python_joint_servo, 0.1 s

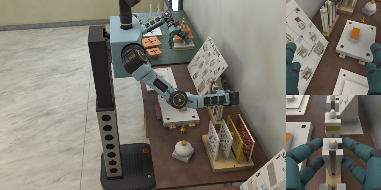R joints 41 16 -23 50 84 -82 0, 566 -93 158, 0 84 -54, 100 0 0, 29, tips 19 -23 131, 19 22 131, -19 22 131, -19 -23 131. L joints -9 43 28 110 -81 93 -152, 411 311 297, 28 -77 -58, -94 -34 0, 112, tips 19 66 131, 19 -66 131, -19 -66 131, -19 66 131. Torso joints 802. Base. Camera 24 -1365 1198, 6 79 -62, 99 -10 -3
right.servo_j([0.710, 0.275, -0.400, 0.874, 1.461, -1.437, -0.002])
right.gripper.move(0.029)
right.move_thumb(0.019, -0.023, 0.131)
right.move_index(0.019, 0.022, 0.131)
right.move_middle(-0.019, 0.022, 0.131)
right.move_ring(-0.019, -0.023, 0.131)
left.servo_j([-0.152, 0.743, 0.482, 1.920, -1.409, 1.625, -2.656])
left.gripper.move(0.112)
left.move_thumb(0.019, 0.066, 0.131)
left.move_index(0.019, -0.066, 0.131)
left.move_middle(-0.019, -0.066, 0.131)
left.move_ring(-0.019, 0.066, 0.131)
torso.move(0.802)
base.move(0.000, 0.000, 0.000)

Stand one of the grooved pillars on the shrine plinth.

right.gripper.move(0.011)
right.move_thumb(0.019, -0.019, 0.131)
right.move_index(0.019, 0.016, 0.130)
right.move_middle(-0.019, 0.016, 0.130)
right.move_ring(-0.019, -0.017, 0.130)
base.move(0.000, 0.000, -0.001)
